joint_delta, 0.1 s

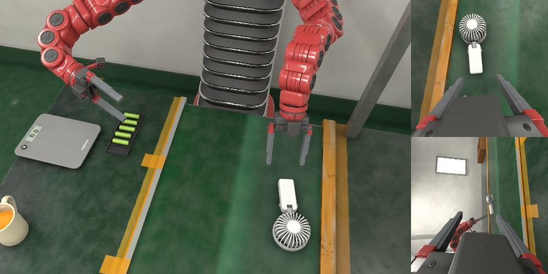R joints 9 18 19 3 96 -37 -19, 654 -225 955, 41 90 -15, -9 -12 -99, 80. L joints -16 6 27 24 43 -30 29, 641 229 835, 41 8 -91, 18 -98 0, 80. Torso joints 723. Camera 1211 127 1652, -59 -13 -80, -21 98 0

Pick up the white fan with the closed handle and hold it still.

R501500500500499500500500 L494501500496498503494500
